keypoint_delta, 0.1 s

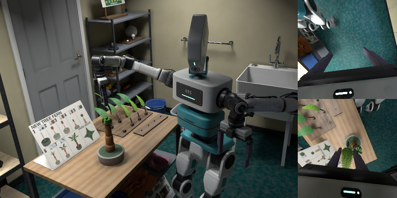R -293 706 1547, 4 100 2, 39 1 -92, 48. L 343 781 1062, 0 100 0, 63 0 -78, 128. Base. Camera 1069, -2 41 91, 100 4 0

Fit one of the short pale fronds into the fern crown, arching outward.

R492471450489500485502500515 L500500500500500500500500500 B500500500
